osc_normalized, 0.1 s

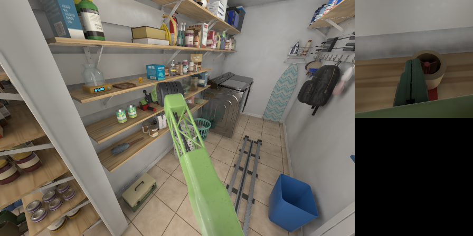R 1211 345 348, 66 64 -40, 73 -66 16, 0. Base. Camera 28 178 782, 86 -16 -48, -18 -98 0

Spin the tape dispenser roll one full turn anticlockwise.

[0.001, 0.001, 0.005, 0.000, 0.000, 0.000, 0.99, 0.000, 0.000, 0.000]
